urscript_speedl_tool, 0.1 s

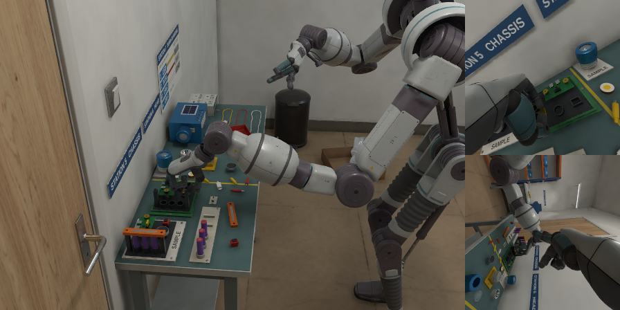R 135 704 1683, -82 55 -17, 0 -29 -96, 0, tips 80 106 106, 24 70 156, 8 55 93. L -168 955 1319, -1 100 0, 100 1 -1, 5, tips 24 -39 133, 27 -73 135, 9 -56 79. Base. Camera 1807, 0 52 85, 100 1 0

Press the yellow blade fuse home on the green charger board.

speedl(in_tool([0.000, 0.000, 0.000, 0.00, 0.00, 0.00]), a=5) # right
rq_move(255) # right
set_thumb([0.013, 0.000, 0.003]) # right
set_index([0.000, 0.000, 0.000]) # right
set_middle([0.000, 0.000, 0.000]) # right
speedl(in_tool([0.023, 0.104, -0.022, 0.02, 0.00, 0.21]), a=5) # left
rq_move(255) # left
set_thumb([0.000, 0.000, 0.000]) # left
set_index([0.000, 0.000, 0.000]) # left
set_middle([0.000, 0.000, 0.000]) # left
set_base([0.000, 0.000, 0.00])
